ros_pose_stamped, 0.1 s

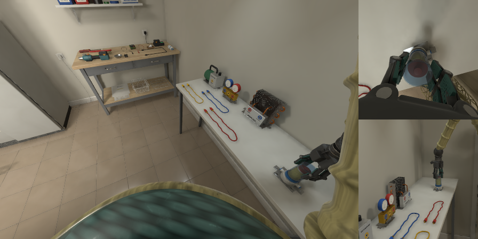R 467 -471 973, 1 -1 -100, -100 -4 -1, 54. Camera 128 18 1506, 67 17 -72, 25 -97 0
pose: {position: {x: 0.4666, y: -0.4713, z: 0.9733}, orientation: {x: -0.722, y: 0.692, z: -0.007, w: 0.003}}
gripper: {position: 0.0542}

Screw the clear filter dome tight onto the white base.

pose: {position: {x: 0.4668, y: -0.4687, z: 0.9730}, orientation: {x: -0.551, y: 0.835, z: -0.003, w: 0.003}}
gripper: {position: 0.0478}
